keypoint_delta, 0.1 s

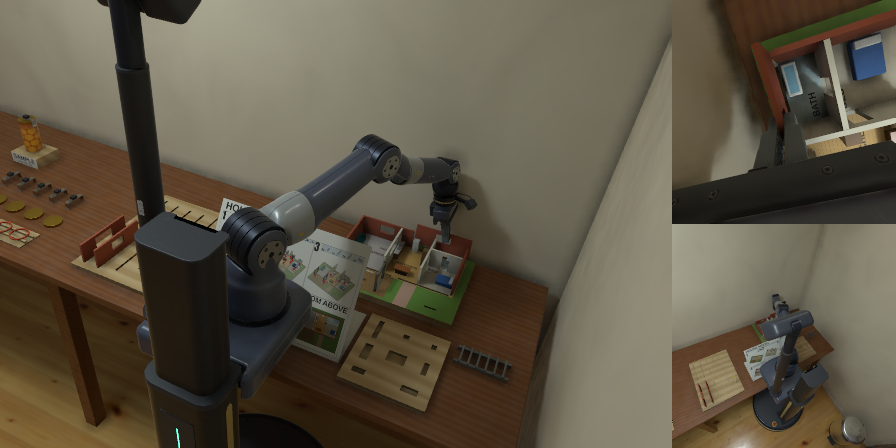R 414 982 1363, 19 98 -9, -41 -1 -91, 5. Base. Camera 1062, 5 57 82, 100 -8 0

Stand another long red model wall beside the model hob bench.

R500507500498500495502500504 B500500500
